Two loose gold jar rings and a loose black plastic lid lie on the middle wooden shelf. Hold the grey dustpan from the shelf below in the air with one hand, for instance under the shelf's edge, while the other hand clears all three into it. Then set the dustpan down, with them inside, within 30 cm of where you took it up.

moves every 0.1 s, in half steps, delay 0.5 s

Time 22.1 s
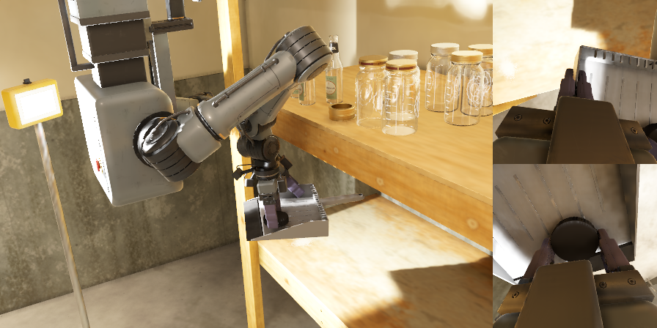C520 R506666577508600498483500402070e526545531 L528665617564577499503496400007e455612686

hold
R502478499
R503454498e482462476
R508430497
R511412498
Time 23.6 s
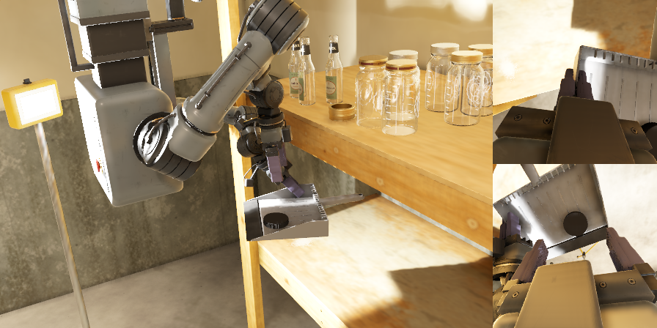C520 R512627575510599499481501402094e512524509 L528665617564577499503496400007e455613686

R575432506497514492500e467472529
R583444517496514491500e474478551
R583456536496512491500e488486573
R577468555496512491500
R563474571497510492500
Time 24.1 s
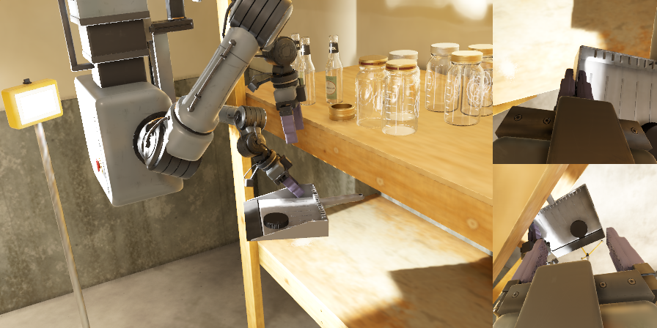C520 R525601572514599497474501403094e504519500 L528665617564577499503496400007e455612686

R545476580499506496500e485504605
R528480572e478506591
R515484555e483508569
R505490530e493506536
hold
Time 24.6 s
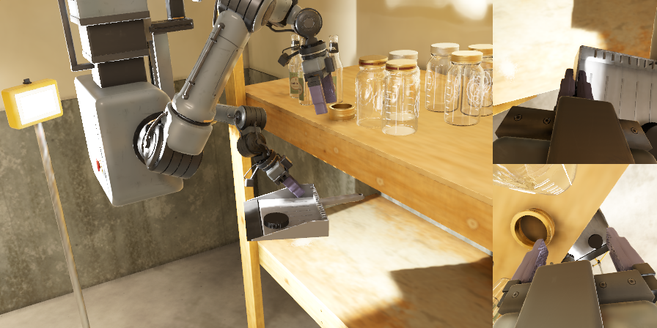C520 R546588582520598492462500407094e498514516 L528665617564577499503496400007e455612686

hold
hold
hold
hold
R502500499
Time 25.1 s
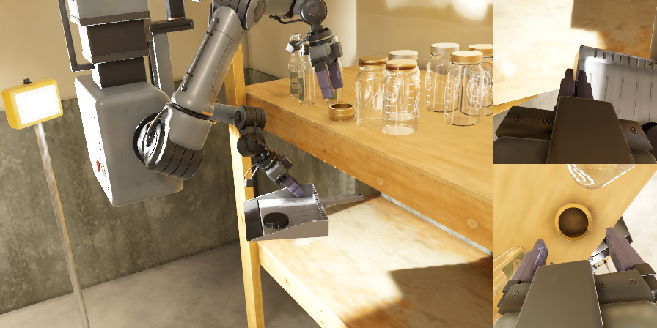C520 R551583596521597491461500408094e494516537 L528665617564577499503496400007e455613686

hold
R502500499
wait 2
R512516497499502498500
R523534492
R523544492
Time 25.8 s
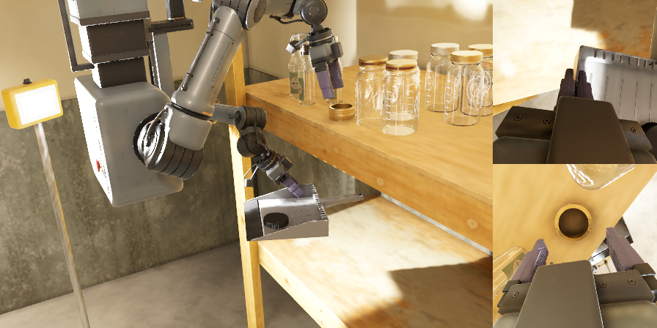C520 R552583596521597491461501408094e495516537 L528665617564577499503496400007e455613686

R517544493
R509542496
R506534498500500500500
R502528499
R500520500
R500512500
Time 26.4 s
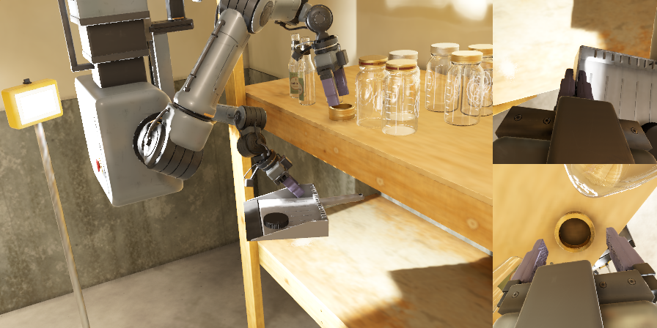C520 R555589594522597491460500408094e499518536 L528665617564577499503496400007e455613686

R500504500
hold
R500498500500500500469
hold
R500500500
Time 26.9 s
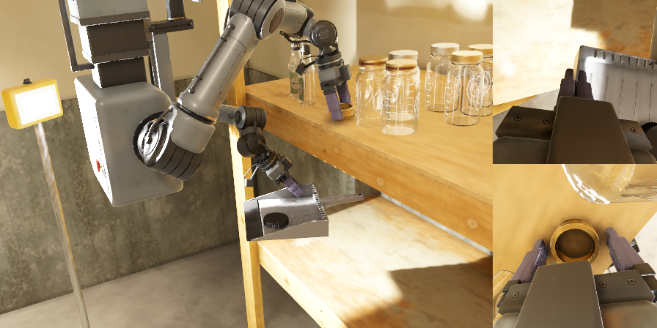C520 R557598594522597491460500408094e503521535 L528665617564577499503496400007e455613686

hold
hold
hold
hold
hold
hold
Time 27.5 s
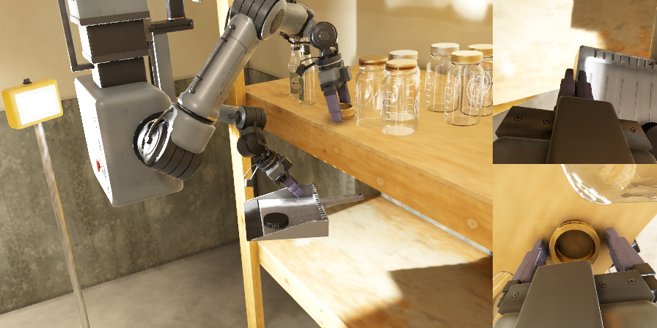C520 R557599594522597491460500408092e503521535 L528665617564577499503496400007e455613686

hold
R490488499500498500500
R479472497500496500500
R465460487500490500500
R454454473498482501500
R439460459498474501500
R429474451501468502500
